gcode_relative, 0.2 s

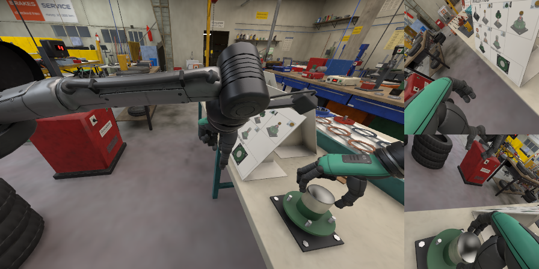R 316 -350 120, -1 1 -100, 72 69 0, 59, tips 17 8 124, 24 82 125, 7 82 125, -10 43 56, -22 41 51. L 405 -101 202, 0 1 -100, -100 9 0, 52, tips 15 -13 125, 24 -80 125, 7 -80 125, -10 -40 66, -22 -39 59. Base. Camera 152 -14 428, 83 -13 -54, -14 -99 2

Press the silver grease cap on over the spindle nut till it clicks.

T1 G91 G1 X0.1 Y-0.2 Z12.1 A0.0 B0.0 C0.0 S73.4
T1 M100 (thumb) -0.3 -2.0 0.4
T1 M100 (index) 0.0 3.8 0.0
T1 M100 (middle) 0.0 3.8 0.7
T1 M100 (ring) 0.3 -1.5 5.1
T1 M100 (little) -0.1 -1.1 4.2
T2 G91 G1 X0.0 Y0.0 Z0.0 A0.0 B0.0 C0.0 S51.9
